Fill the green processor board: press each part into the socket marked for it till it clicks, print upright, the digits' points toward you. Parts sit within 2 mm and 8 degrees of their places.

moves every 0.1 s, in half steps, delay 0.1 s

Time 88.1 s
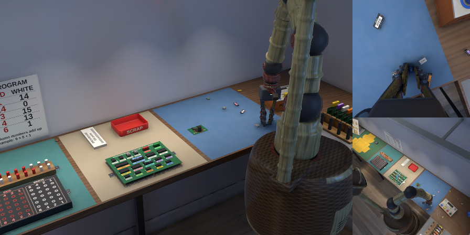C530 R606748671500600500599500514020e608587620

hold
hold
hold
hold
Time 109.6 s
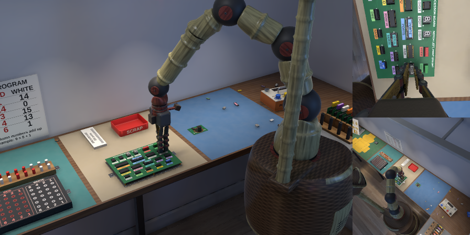C530 R483743610501600500448500585014e546593587

hold
R503492500
hold
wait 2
R503496500500500500510
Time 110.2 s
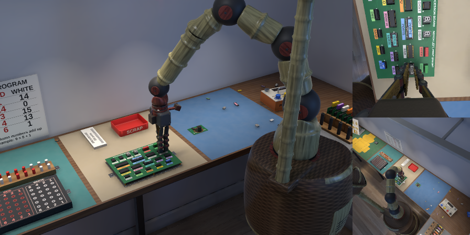C530 R483743610500600500448500585014e546593587

R503496500500500500508
hold
hold
hold
hold
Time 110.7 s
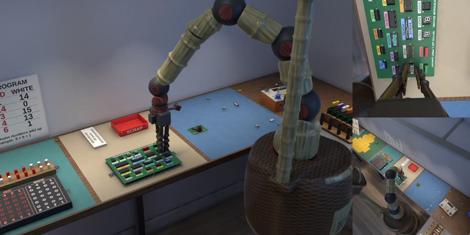C530 R483743610501600500448500585022e546592587

R504492501
R507468503
R518440509500500500509
R551432526
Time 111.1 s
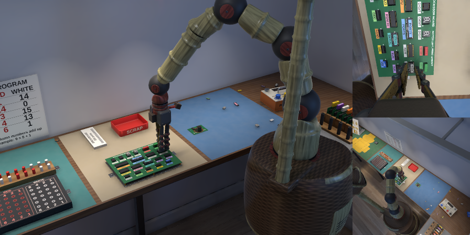C530 R484739611501600500448500585022e547591587

R590444544500502500500
R614468556
R621484561500502500500
R621496561500502500500
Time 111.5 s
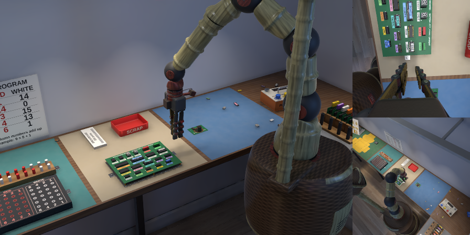C530 R501730619500600500448500586027e561582588

R621498561501504498500
R623498560
R622498562501502498500
R622498562501502498500
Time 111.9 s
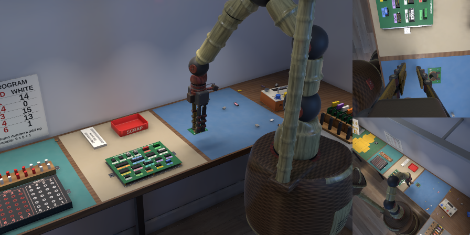C530 R525730631499600500450500587031e574578591

R624498563501504498500
R625498561
R623498560501504498500
R623500560
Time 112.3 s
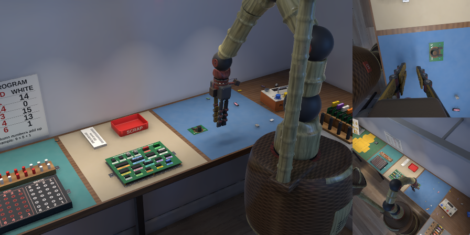C530 R549729643499600500452500588031e586576594

R621500563502504497500
R619500562
R619500559
R614506556500502497500
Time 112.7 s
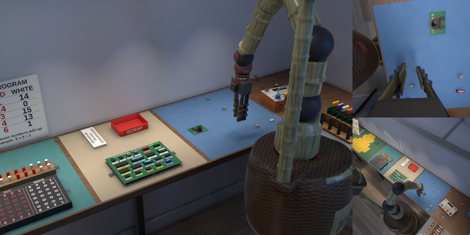C530 R573730655499600500454500589031e595576598

R604516552
R584530542
R563540530
R537540517
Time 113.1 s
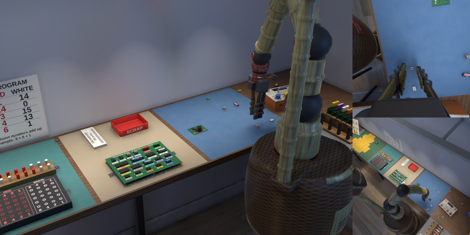C530 R592734664499600499454501589031e602578606

R518536507
R503524500
R501512498
R501504498
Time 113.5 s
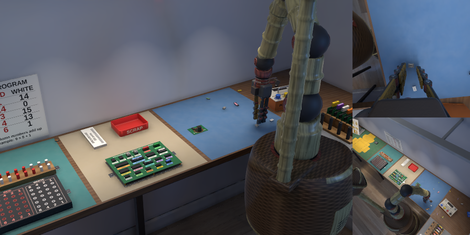C530 R595741666500600499455501589031e603582613

Re496496512
R500498497
hold
hold
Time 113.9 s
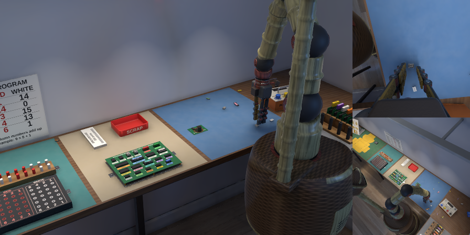C530 R595741666500600499454500589031e603582614

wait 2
R498498496
hold
R499496494
hold
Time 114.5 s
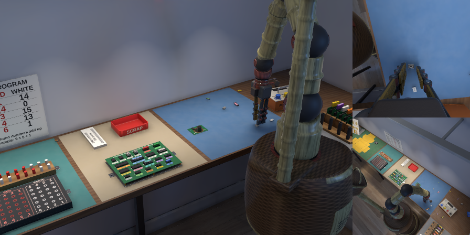C530 R595741666500600499454500589031e603582614

R500496497
hold
hold
hold
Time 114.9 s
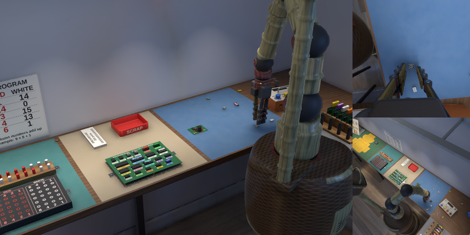C530 R595741666500600499454500589031e603582614

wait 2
R499508494503504500500
R499518494503506500500
R499524494
R498518499
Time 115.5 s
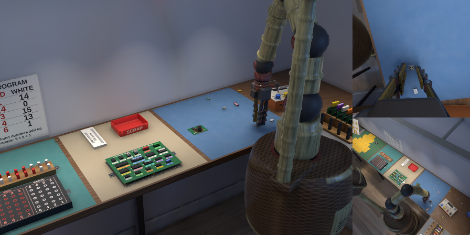C530 R595744666500600500457500590031e602583615

R500514497
R500508497
hold
hold
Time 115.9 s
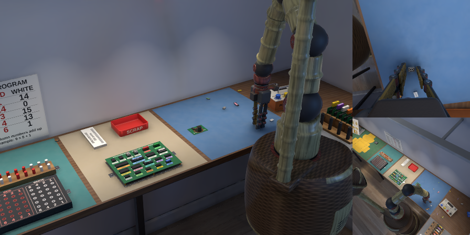C530 R595747666500600500457500590031e602585617

R500496497500500500469
hold
hold
R501496498
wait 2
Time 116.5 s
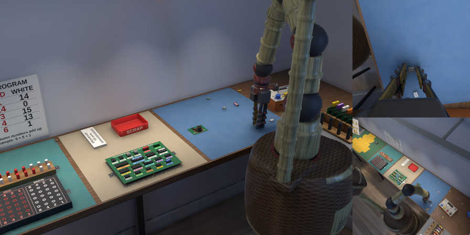C530 R595747666500600500457500590025e602585617

hold
hold
hold
hold
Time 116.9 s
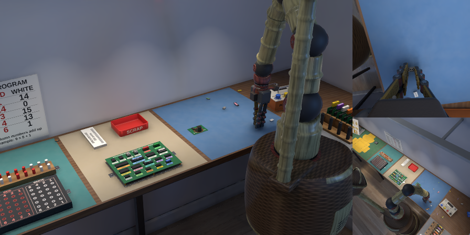C530 R595747666500600500457500590018e602585617

hold
hold
R498468496
R491440493
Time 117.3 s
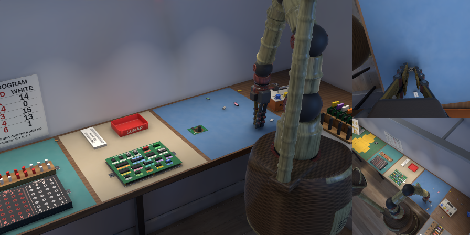C530 R595747666500600500457500590018e602585617

R459416480
R425418463500498500500
R397436453
R384460446
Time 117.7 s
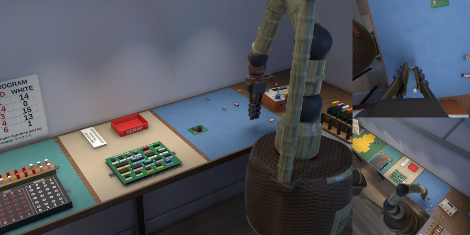C530 R585732661501600501456499590018e600577605

R377482443496498502500
R373492442498496503500
R373498442498496503500
R375498441
